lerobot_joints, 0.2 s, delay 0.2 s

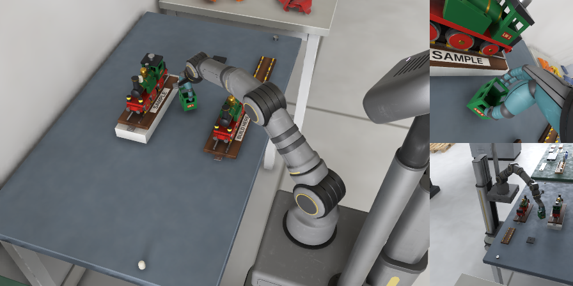R joints 25 42 -14 69 -2 34 19, 557 -350 75, 0 0 -100, 64 -77 0, 53, tips 13 7 105, 20 72 105, 5 72 105. Torso joints 465. Base. Camera 92 698 1061, 22 -64 -74, -95 -32 -1
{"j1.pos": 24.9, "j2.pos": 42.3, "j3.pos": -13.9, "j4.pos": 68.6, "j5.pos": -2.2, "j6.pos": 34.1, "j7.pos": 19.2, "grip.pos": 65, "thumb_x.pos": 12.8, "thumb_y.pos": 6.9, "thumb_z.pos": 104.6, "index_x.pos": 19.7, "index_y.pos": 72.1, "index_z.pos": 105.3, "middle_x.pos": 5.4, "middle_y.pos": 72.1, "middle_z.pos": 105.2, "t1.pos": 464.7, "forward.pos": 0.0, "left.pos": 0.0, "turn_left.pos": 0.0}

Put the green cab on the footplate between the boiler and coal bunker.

{"j1.pos": 37.4, "j2.pos": 29.7, "j3.pos": -3.2, "j4.pos": 75.9, "j5.pos": 4.4, "j6.pos": 37.6, "j7.pos": -5.0, "grip.pos": 47, "thumb_x.pos": 13.8, "thumb_y.pos": 28.6, "thumb_z.pos": 101.5, "index_x.pos": 19.0, "index_y.pos": 61.5, "index_z.pos": 104.5, "middle_x.pos": 5.2, "middle_y.pos": 60.3, "middle_z.pos": 103.2, "t1.pos": 464.7, "forward.pos": 0.0, "left.pos": 0.0, "turn_left.pos": 0.0}
